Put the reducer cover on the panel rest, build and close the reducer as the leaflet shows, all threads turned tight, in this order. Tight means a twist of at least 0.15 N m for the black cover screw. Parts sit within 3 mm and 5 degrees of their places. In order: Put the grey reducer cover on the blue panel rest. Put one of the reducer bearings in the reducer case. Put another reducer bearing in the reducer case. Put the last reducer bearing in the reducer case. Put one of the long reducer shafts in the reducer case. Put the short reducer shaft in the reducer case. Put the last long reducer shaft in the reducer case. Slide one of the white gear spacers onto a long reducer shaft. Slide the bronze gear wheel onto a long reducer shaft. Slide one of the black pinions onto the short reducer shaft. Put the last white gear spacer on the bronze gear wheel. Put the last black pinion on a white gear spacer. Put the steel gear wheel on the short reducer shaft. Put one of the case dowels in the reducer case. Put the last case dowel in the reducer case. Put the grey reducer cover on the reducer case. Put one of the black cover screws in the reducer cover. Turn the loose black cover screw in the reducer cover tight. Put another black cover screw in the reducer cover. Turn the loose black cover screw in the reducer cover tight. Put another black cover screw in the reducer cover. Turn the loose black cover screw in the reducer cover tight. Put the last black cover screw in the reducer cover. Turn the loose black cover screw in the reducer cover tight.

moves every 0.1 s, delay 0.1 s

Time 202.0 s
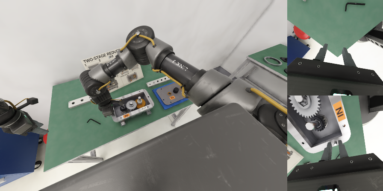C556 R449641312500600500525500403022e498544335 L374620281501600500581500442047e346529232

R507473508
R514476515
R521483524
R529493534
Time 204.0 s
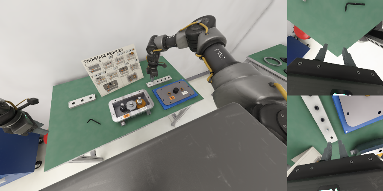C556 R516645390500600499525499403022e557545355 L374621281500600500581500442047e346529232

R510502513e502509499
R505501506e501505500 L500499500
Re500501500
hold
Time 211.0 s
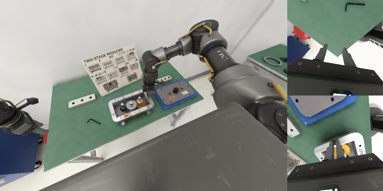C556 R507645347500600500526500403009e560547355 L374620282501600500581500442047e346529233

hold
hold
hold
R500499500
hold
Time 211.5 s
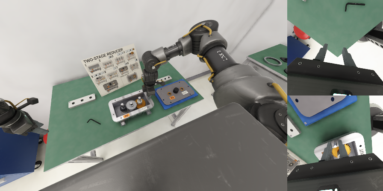C556 R507645347500600500526500403022e559547355 L374620282501600500581500442047e346529232

hold
hold
R500497500
R500493500
R501488500
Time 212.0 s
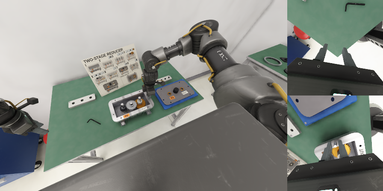C556 R507645347500600500526500403022e560547355 L374620282501600500581500442047e346529232

R503484501500500500504
R510481504
R518481507500499500509
R529485511500498500500
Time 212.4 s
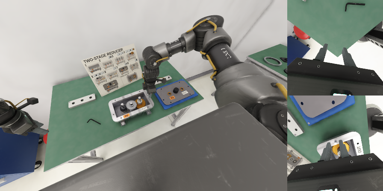C556 R508638347500600500526500403026e562542354 L374621282501600500581500442047e346529232

R538491515500497500509e538490494
R549497520500496500500e546494490
R555502523500495500509e550499487
R559505524500495500500e551504484
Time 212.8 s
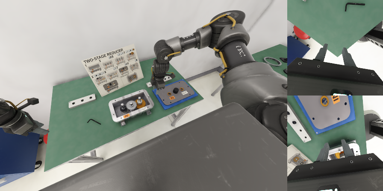C556 R523634353500600500530500405040e578539352 L374621282501600500581500442047e346529233

R561505525500495500508e551503481
R559506523500495500500e545504480
R555506522500496499505e537504482
R546504519500496499500e528503485
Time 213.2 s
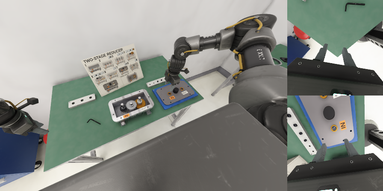C556 R547636363500600500537500407057e598539344 L374620281501600500581500442047e346529232

R536503515e519502489
R525502510501498500500
R515501506
R507501502
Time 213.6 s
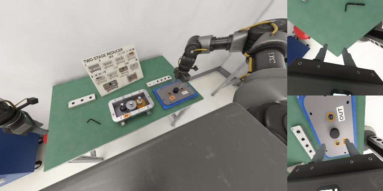C556 R563638370500600500541500409062e608541339 L374620282501600500581500442047e346529232

hold
hold
R500500500
hold
hold
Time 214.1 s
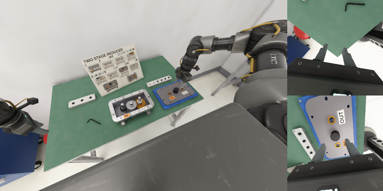C556 R565638370500600500541500409062e609541338 L374621282501600500581500442047e346529232

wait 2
R500505500
R500512500
R500521500500499499500
R500527500
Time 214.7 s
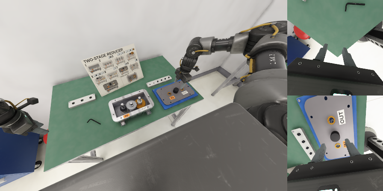C556 R565639370500600500541500409062e609542339 L374621282501600500581500442047e346529233

R500530500
R501529500e497520502 Le500501500
R501526500
R500521500
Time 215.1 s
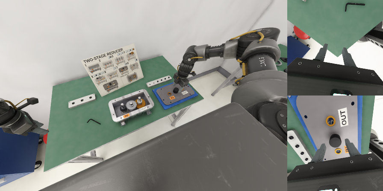C556 R565652370501600500542499409062e606549341 L374620282501600500581500442047e346529232

R499515500
R500510500
R500505500
hold
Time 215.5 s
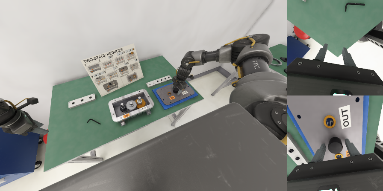C556 R565659370501600500542500409062e605553341 L374620282501600500581500442047e346529232

hold
hold
R500499500500500500460
R500499500500500500460
R500500500500500500460
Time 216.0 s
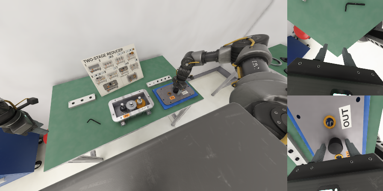C556 R565659371501600500542500409062e605553341 L374620282501600500581500442047e346529232

R500500499500500500460
R500500500500500500460
R500500500500500500490
R500500500500500500490
R500500500500500500490
hold
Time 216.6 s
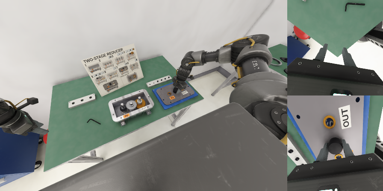C556 R565659370501600500542500409042e605553341 L374620282501600500581500442047e346529232

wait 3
R500496500
R500491500
R499480500
R498469500
R498459499
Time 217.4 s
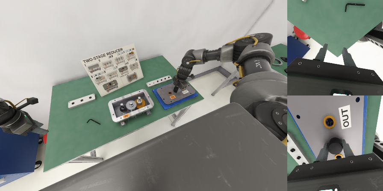C556 R565655370501600500542499409042e605552340 L374620281500600500581500442047e345529232

R498450498
R493450497
R487455495e499478499
R479464492e493482503
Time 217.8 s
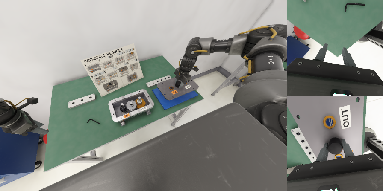C556 R564638369501600500541500409042e608544339 L374620281500600500581500442047e346529232

R471471488e486486507
R462480484e480489511
R455486481500499501500e471483514
R453491479e463484516
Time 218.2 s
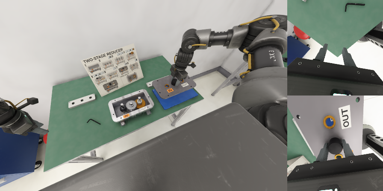C556 R551628364501600500541500409042e604538341 L374620281500600500581500442047e346529232

R451491479e460488516
R451492479e459493515
R451492478e457493513
R450492478e454493512
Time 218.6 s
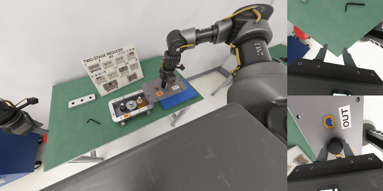C556 R532626356501600500541500409042e588534348 L374620281500600500581500442047e346529232

R450492479e454496511
R451492478e452496508
R452493479e451495505
R452493479e450495502
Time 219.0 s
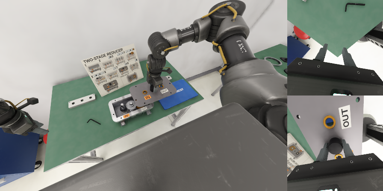C556 R511625347501600500541500409042e569532352 L374620281501600500581500442047e346529232

R451492478e447488498
R452493478e446485494
R453493480e449488492
R459497482e456497492
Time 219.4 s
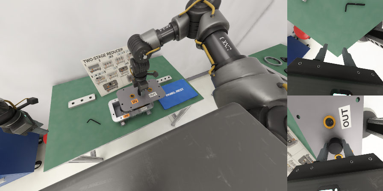C556 R492623339501600500541500409042e547529352 L374620281500600500581500442047e346529232

R465501484e463503493
R474505488e471507494
R482505492e481507496
R490505495e488505497
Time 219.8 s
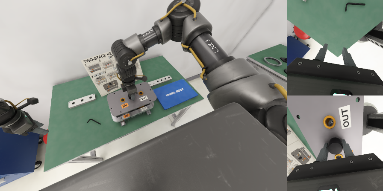C556 R478626333501600500542500409042e531530349 L374621281501600500581500442047e346529232

R495503497e495502499
R499501499e497501499
R501498499e499498499
Re501499500
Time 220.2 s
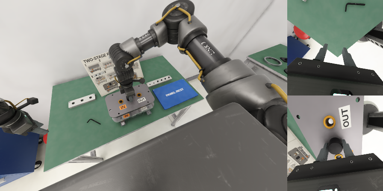C556 R476628333501600500542500409042e528532349 L374620281501600500581500442047e346529232

hold
hold
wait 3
R501496498
hold
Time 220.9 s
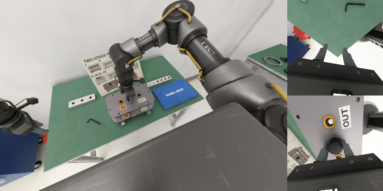C556 R476628332501600500542500409042e528532349 L374620281501600500581500442047e346529232

hold
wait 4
R500499499
R500503500
R500507500e498505500
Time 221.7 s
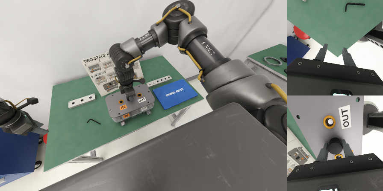C556 R476628332500600500542500409042e528533349 L374620281501600500581500442047e346529232

R500509500e498505500
R500509499e499507501
R500508499e499508501
R501508499e498507500
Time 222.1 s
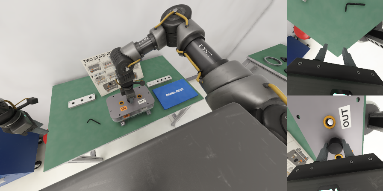C556 R476633332500600500542500409042e527536349 L374620281501600500581500442047e346529232

R501508499e497506499
R500508500e498506500
R500508500500501501500e499506500
R500507500e500503500
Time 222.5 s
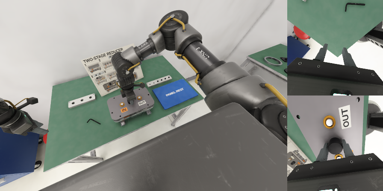C556 R476638332501600500542500409042e527540349 L374620281501600500581500442047e346529232

R500506499
R500503500
R500501500
hold
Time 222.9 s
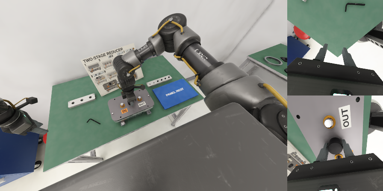C556 R476641332500600500541500409042e526541349 L374620282501600500581500442047e346529232

R500499500500500500500
hold
hold
R500497500
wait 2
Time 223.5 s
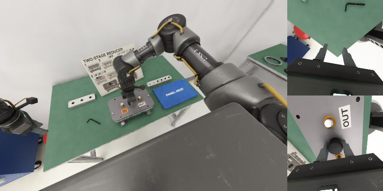C556 R476641333500600500542500409042e526541350 L374620282501600500581500442047e346529232

hold
hold
R500496499
hold
hold
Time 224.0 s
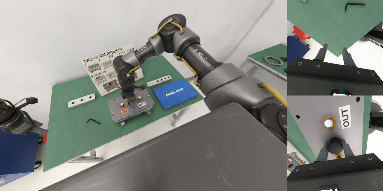C556 R476641332500600500541500409042e526541349 L374620281501600500581500442047e346529232

R500500500500500500518
hold
hold
hold
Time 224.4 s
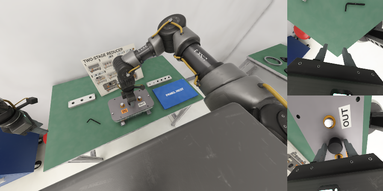C556 R476641333500600500542500409060e526541350 L374620282501600500581500442047e346529232

hold
hold
hold
R501497499
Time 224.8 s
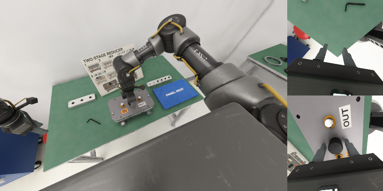C556 R476641333500600500541500409060e526541350 L374620281501600500581500442047e346529232

R501493500
R500486500
R500479501
R503474504500497500500
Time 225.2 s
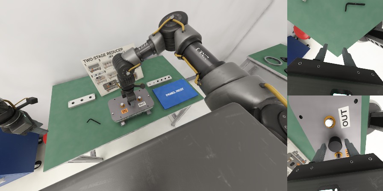C556 R476637332500600500541500409060e527539350 L374620282501600500581500442047e346529232

R508474509500494500496
R515479517500488500500
R521487526500483500491
R529497536500476500500e531490505
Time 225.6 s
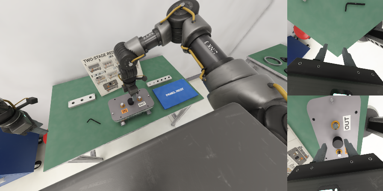C556 R480628338500600500552500415051e532532350 L374620282501600500581500442047e346529232

R535507543500472500495e533495505
R539513549500468500500
R541516551500466500494
R543517552500465500500
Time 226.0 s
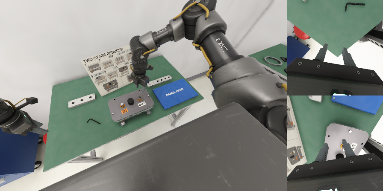C556 R495631356500600500582500443040e545530352 L374620282501600500581500442047e346529232

R543518552501464500495e530512503
R542517552501465500500e529520503
R542518552501465500495e524525503
R540517550500466500500e516524502
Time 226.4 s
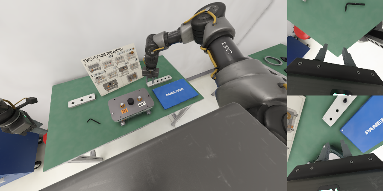C556 R512638377500600500599500489030e558535354 L374619282501600500581500442047e346529232

R537516547501468500497e509523501
R532513539501473500500e506519501
R525510531501479500500e501516501
R516507521501485500500e497510500
